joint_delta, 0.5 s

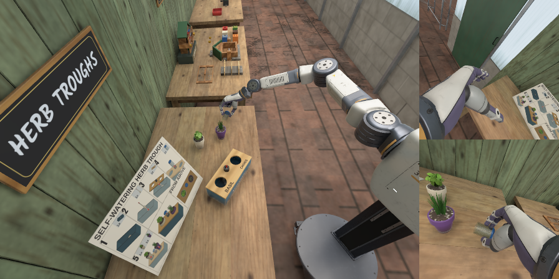R joints 84 110 -107 72 136 -23 -19, 343 -791 66, 36 15 -92, 71 -68 17, 26, tips 16 25 124, 24 67 125, 7 66 126, -10 40 61, -21 39 55. L joints 40 31 -12 132 34 -89 104, 559 158 314, 51 -77 -39, -80 -59 11, 96, tips 15 12 123, 21 -106 124, 4 -106 125, -13 -107 122, -28 -104 102. Torso joints 691. Camera 724 -15 859, -20 -62 -76, -91 40 -8

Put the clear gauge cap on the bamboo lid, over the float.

R373517789605245319561485t501517496i499493498m500490497r500500496l500501497
